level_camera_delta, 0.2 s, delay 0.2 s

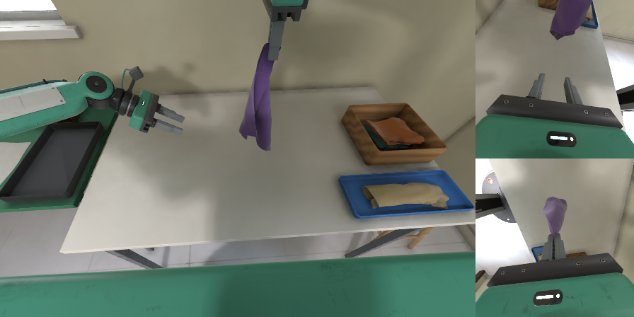R 73 196 423, 0 100 0, -6 0 100, 2. L -175 410 434, 81 58 5, 6 1 -100, 40. Head -3 53. Camera 572, 0 80 60, 100 0 0

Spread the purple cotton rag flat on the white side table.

R500500500500500500498 L500500500
